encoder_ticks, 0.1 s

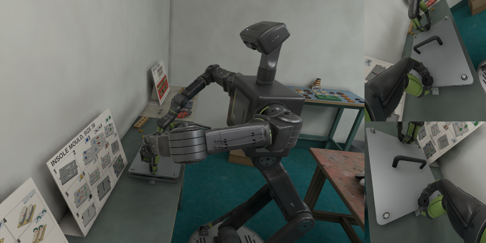R joints 73 85 -101 124 61 -32 18, 378 -300 62, 0 -1 -100, 84 54 -1, 27, tips 16 26 124, 24 67 126, 7 68 126, -11 42 56, -22 42 51. L joints 93 21 -120 96 100 -25 -14, 439 -29 63, 0 1 -100, -17 99 0, 27, tips 15 -24 125, 24 -66 126, 6 -66 126, -10 -42 56, -22 -42 51. Torso joints 434. Base. Camera 418 799 699, -10 -89 -44, -99 9 5
2882,3014,896,3456,2738,1680,2248,27,16,26,124,24,67,126,7,68,126,-11,42,56,-22,42,51,3110,2289,686,3136,3183,1764,1888,27,15,-24,125,24,-66,126,6,-66,126,-10,-42,56,-22,-42,51,434,0,0,2048

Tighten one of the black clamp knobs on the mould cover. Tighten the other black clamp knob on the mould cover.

2871,3005,897,3505,2531,1594,2570,12,16,34,122,23,62,124,6,61,123,-11,43,56,-22,42,51,3000,2308,843,3062,3278,1589,1587,12,14,-33,123,23,-61,124,6,-62,125,-10,-42,56,-21,-41,51,434,0,0,2048
